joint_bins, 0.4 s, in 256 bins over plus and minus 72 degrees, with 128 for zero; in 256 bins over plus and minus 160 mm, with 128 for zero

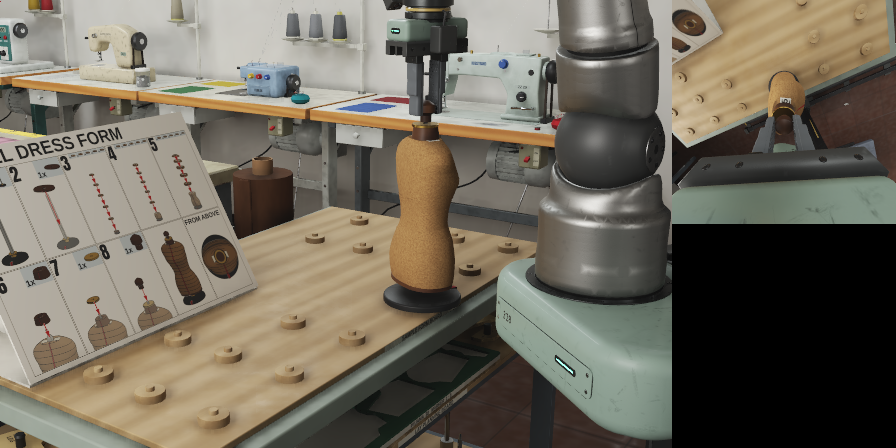R joints 146 -13 66 126 14 59 162, 140 -319 301, 0 -1 -100, -94 -34 0, 24. Torso joints 571. Base. Camera 580 881 492, -24 -93 -27, -97 25 -1

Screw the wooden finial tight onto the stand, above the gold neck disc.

128 128 128 128 128 128 128 91 128 128 128 128
